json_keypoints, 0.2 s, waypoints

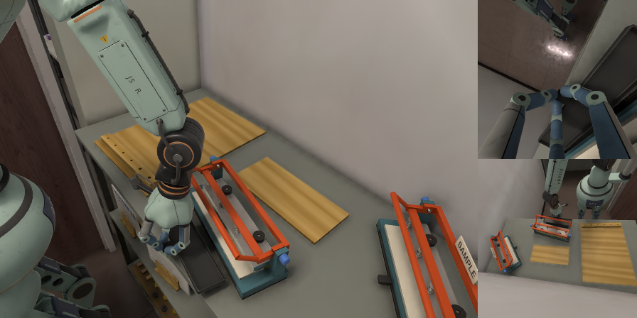R 245 -309 46, -25 5 -97, 96 -14 -25, 10, tips 0 -8 144, 14 6 146, -14 7 146. Base. Camera 97 -720 614, 50 59 -63, 77 -63 3
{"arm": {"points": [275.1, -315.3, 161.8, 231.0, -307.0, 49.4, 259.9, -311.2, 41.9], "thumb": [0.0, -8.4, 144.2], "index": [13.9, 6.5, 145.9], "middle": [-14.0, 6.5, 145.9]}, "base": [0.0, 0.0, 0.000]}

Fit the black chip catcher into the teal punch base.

{"arm": {"points": [273.6, -323.2, 161.8, 234.5, -316.2, 48.1, 253.7, -319.1, 43.2], "thumb": [0.0, -6.9, 143.6], "index": [-4.0, 2.2, 136.0], "middle": [3.9, 1.6, 136.0]}, "base": [0.0, -0.1, 0.000]}
